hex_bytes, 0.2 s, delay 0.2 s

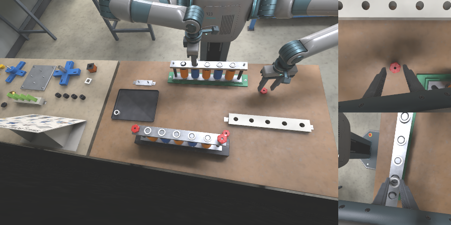R 25 668 569, 1 99 13, -16 13 -98, 30. L 391 800 446, 0 100 0, -100 0 1, 52. Base. Camera 844, -15 91 39, 99 16 0

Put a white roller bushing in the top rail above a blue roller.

7EC7FD80A800800800FFD800800800800800800984800800800
